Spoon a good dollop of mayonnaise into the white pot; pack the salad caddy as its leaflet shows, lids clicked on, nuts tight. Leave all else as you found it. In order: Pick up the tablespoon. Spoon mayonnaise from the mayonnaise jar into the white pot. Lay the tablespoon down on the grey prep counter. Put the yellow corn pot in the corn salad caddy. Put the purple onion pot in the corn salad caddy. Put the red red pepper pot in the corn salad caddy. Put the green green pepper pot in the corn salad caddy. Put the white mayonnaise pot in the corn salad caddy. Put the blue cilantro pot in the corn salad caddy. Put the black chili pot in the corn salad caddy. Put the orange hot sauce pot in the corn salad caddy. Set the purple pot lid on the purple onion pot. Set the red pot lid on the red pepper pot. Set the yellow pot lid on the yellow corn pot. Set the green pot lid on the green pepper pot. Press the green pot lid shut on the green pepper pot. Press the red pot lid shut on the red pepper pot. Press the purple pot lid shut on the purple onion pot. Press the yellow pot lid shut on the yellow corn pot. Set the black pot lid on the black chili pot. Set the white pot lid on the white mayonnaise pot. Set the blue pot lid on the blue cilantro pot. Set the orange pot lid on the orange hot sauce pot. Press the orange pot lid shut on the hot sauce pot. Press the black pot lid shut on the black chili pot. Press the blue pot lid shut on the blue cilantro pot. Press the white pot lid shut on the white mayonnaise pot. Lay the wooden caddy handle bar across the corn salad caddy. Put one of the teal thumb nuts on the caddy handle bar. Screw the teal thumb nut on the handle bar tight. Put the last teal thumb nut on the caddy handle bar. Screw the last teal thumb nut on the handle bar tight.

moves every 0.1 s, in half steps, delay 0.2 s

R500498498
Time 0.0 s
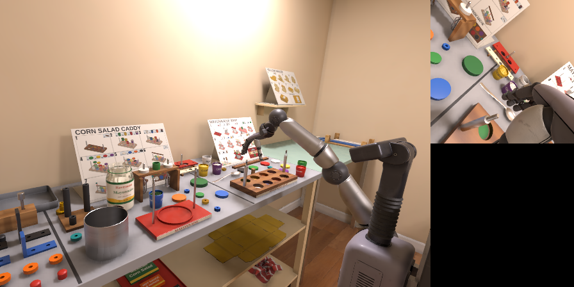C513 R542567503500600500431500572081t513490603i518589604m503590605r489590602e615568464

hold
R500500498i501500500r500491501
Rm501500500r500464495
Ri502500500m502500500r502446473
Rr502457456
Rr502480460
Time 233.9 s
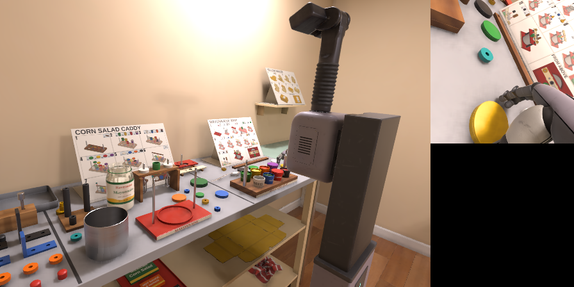C513 R615610613500600500404500528074t512496605i520583606m505583605r492534555e645534544

hold
hold
hold
R500496496
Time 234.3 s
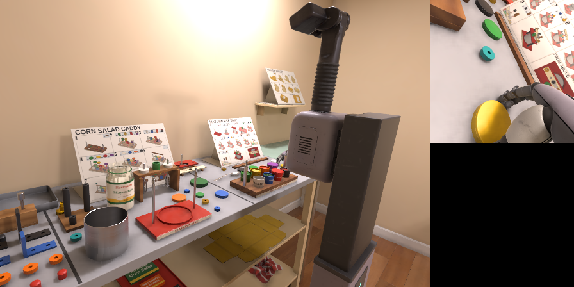C513 R615611613500600500404500528074t512496605i520583606m505583605r492534555e645534544

hold
hold
hold
hold
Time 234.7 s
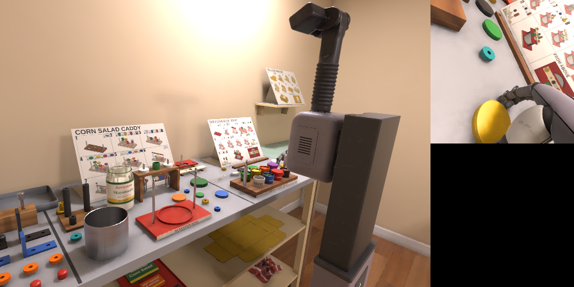C513 R615610613500600500404500528074t512496605i520583606m505583605r492534555e645534544

Rt500504500i500496500m500495500
hold
Rt500504500i500496500m500495500
Rt500504500i500496500m500495500
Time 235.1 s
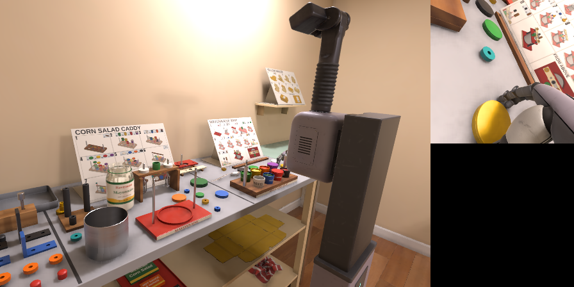C513 R615610613500600500404500528069t513498605i520580606m505580605r492534555e645534543

Rt500504500i500496500m500495500
Rt500504500i500496500m500495500
Rt500504500i500496500m500495500
Rt500504500i500496500m500495500
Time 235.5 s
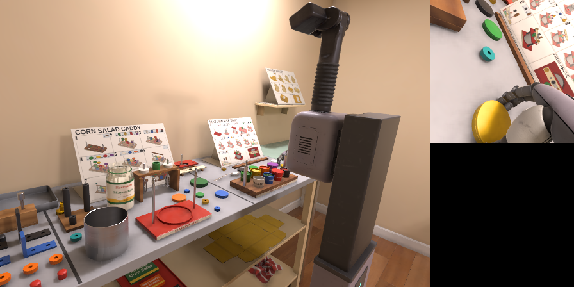C513 R615610613500600500404500528059t513503605i520575606m505574605r492534555e645534543

Rt500499500i500496500m500501500
Ri500496500m500501500
Rt500509500m500496500r500500499
Rt501521499i499493500m500490499r500500498
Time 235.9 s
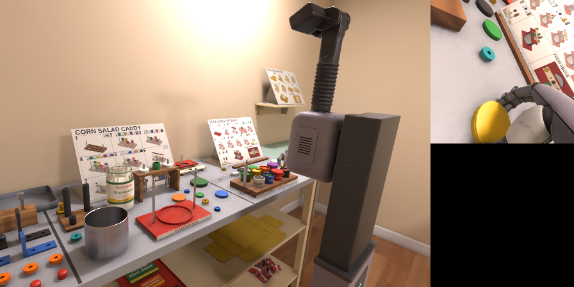C513 R615610613500600500404500528057t513503605i520571606m505573605r492534555e645534543

Rt502529496i499489499m500487497r500500497
Rm500487497
R498486496i499487499m500486497r500500498
R498462496r500500498
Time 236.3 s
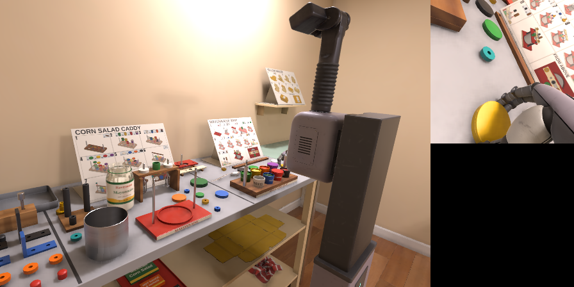C513 R615610613500600500404500528052t513506605i520571606m505571605r492534553e645534543

R482440486500498500500r500500498
R454428470500496500500
R424430454498492500500r500500498
R400442442500490500500
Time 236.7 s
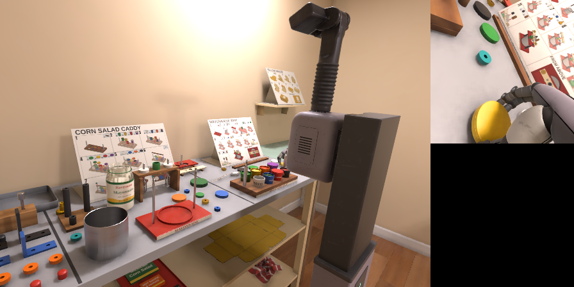C513 R614605612500600500404500528052t513506605i520571606m505571605r492534551e650531541

R388454434500488500500
R384460426500488500500r500501498
R388464418500488500500
R394466410500488500500
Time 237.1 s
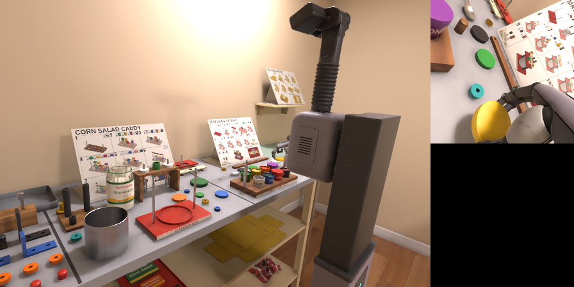C513 R599596604501600500403501523052t513506605i520571606m505571605r492534549e654530538

R402468402500488500500
R410468394500488502500r500501499
R420470386500490502500
R428472380498490502500
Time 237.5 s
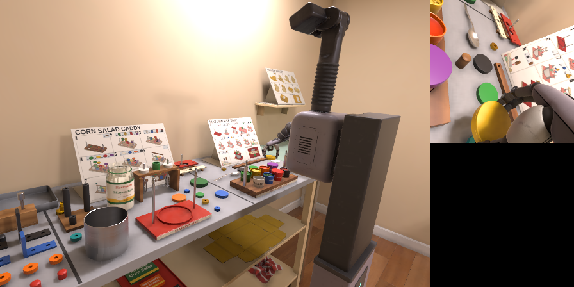C513 R582591590501600500401501516052t513506605i520571606m505571605r492535548e655530537

R436474376498490500500
R438474374498490500500
R440476372500492500500
R440476372500492500500
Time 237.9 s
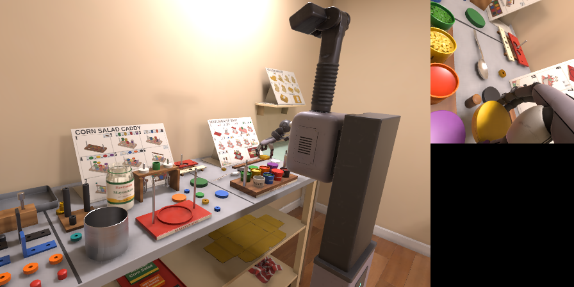C513 R570587571501600500401501510052t513506605i520571606m505571605r492536547e657531535

R442482374500492500500
R444490378498492500500
R454510398498492502500
R470530432
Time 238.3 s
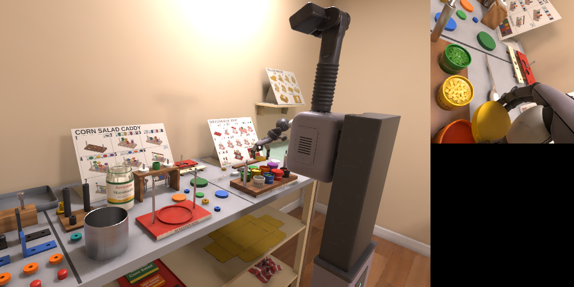C513 R560583548501600500400501505052t513506605i520571606m505571605r492536547e655529537

R486538466
R494528486
R498514496500500500500
hold
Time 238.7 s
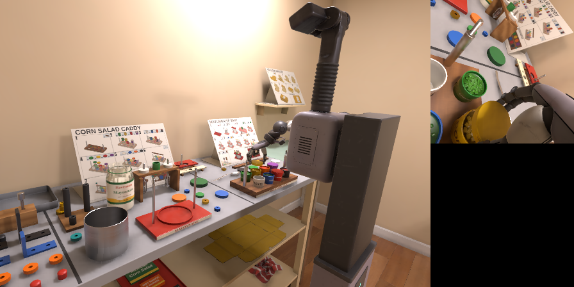C513 R556587540500600499400500503052t513506605i520571606m505571605r492536547e652528540

hold
hold
hold
hold
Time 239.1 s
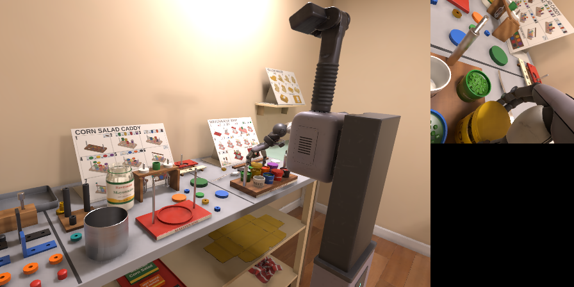C513 R556588540500600499400500503052t513506605i520571606m505571605r492536547e651528540

R498500500e502506500
Re502506502
hold
hold
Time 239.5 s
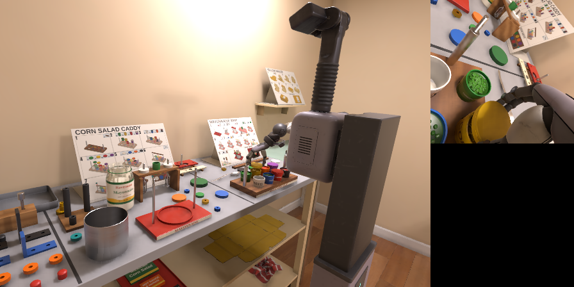C513 R556588540500600499400500503052t513506605i520571606m505571605r492536547e651528540

hold
hold
hold
R500510498
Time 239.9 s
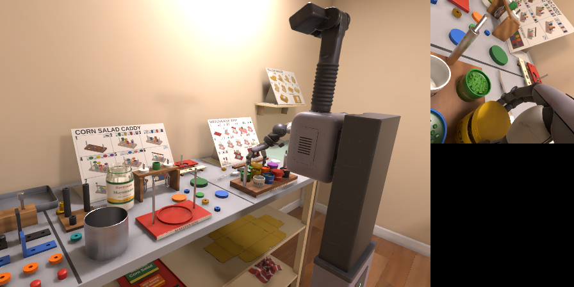C513 R556588540500600499400500503052t513506605i520571606m505571605r492536547e651528540

R500520498500500502500
R500526498
R500526498
R498524500
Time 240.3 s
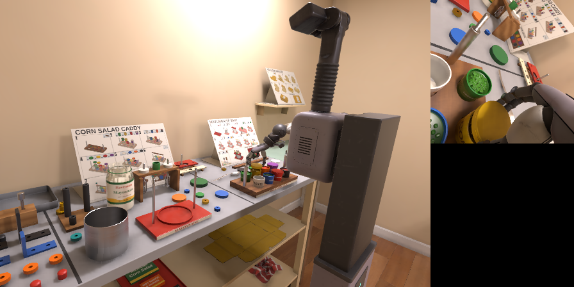C513 R556590540500600499400500503052t513506605i520571606m505571605r492536547e651529540

R498522500
hold
hold
hold
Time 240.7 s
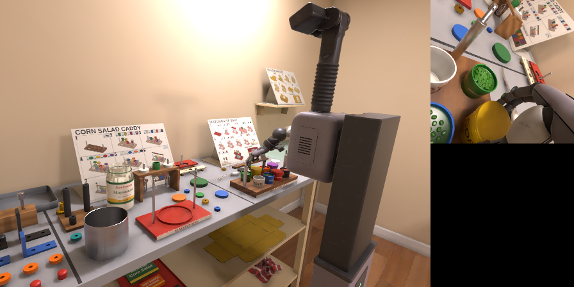C513 R556594540499600499400499503052t513506605i520571606m505571605r492536547e650529540

hold
Rt500513499i499493500m500493499
Rt500499500i500499500m500499500
Rt500499500i500502500m500501500
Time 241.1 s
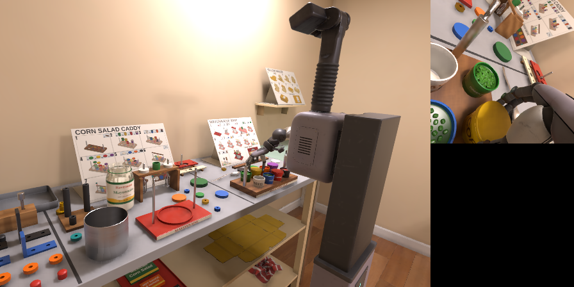C513 R556595540499600499400499503053t513506605i520571606m505571605r492536547e650529541

Rt500498500i500503500m500503500
Rt500497500i500504500m500504500
R500500498t500493500i500507500m500508500r500499502
Rt500492500i500508500m500508500r500499504
